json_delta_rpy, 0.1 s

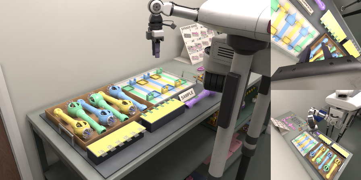R 610 -55 288, -8 2 -100, -85 52 8, 38. Base. Camera -133 776 663, 65 -61 -46, -68 -73 0

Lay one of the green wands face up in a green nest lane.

{"arm": {"position": {"x": 4.5, "y": 23.9, "z": -10.3}, "rotation": {"roll": 0.1, "pitch": 0.2, "yaw": 7.4}}}
